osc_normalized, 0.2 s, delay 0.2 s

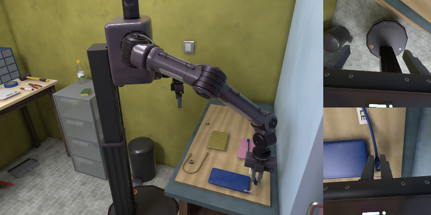R 545 -374 908, 0 0 -100, 90 -43 0, 12. L 272 143 1042, 0 0 -100, 0 -100 0, 110. Base. Camera 145 -1073 1650, 2 88 -47, 100 -4 -4

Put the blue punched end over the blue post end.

[-0.022, -0.026, -0.032, 0.000, 0.000, 0.000, 0.99, 0.000, 0.000, 0.000, 0.000, 0.000, 0.000, -1.00, 0.000, 0.000, 0.000]
